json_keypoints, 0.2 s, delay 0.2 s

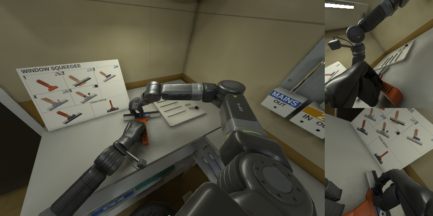R 540 -245 835, 0 0 -100, 95 32 0, 30, tips 14 24 124, 24 69 125, 6 69 125, -10 40 65, -21 39 59. L 420 -219 832, 32 -53 -78, -40 67 -62, 0, tips 21 -44 80, 17 -50 125, 6 -44 74, -10 -40 66, -22 -39 60. Base. Head -39 36. Camera 123 -56 1299, 55 -50 -67, -62 -78 8
{"right": {"points": [540.5, -244.6, 954.8, 516.8, -253.2, 834.9, 563.8, -237.1, 834.7], "thumb": [14.4, 24.2, 123.9], "index": [23.7, 69.0, 125.3], "middle": [6.2, 68.7, 124.9], "ring": [-9.6, 40.2, 64.7], "little": [-21.4, 39.0, 59.0]}, "left": {"points": [382.0, -154.8, 925.7, 416.3, -211.9, 825.4, 424.4, -225.3, 837.8], "thumb": [21.2, -44.4, 80.4], "index": [16.8, -50.1, 124.7], "middle": [6.2, -43.5, 74.4], "ring": [-10.2, -40.0, 65.9], "little": [-22.4, -39.1, 59.7]}, "base": [0.0, 0.0, 0.000], "head": [-0.676, 0.635]}

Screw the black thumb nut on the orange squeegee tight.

{"right": {"points": [540.4, -245.3, 954.5, 528.8, -249.9, 834.5, 552.6, -240.6, 834.5], "thumb": [15.8, 35.0, 122.0], "index": [23.3, 58.0, 124.4], "middle": [6.4, 60.9, 123.8], "ring": [-9.7, 40.4, 66.2], "little": [-21.2, 39.1, 59.4]}, "left": {"points": [384.6, -155.9, 913.1, 417.9, -210.2, 810.9, 426.3, -223.9, 822.9], "thumb": [22.0, -43.7, 80.3], "index": [19.8, -36.0, 118.7], "middle": [6.2, -43.7, 74.9], "ring": [-10.2, -40.0, 65.8], "little": [-22.4, -39.1, 59.6]}}
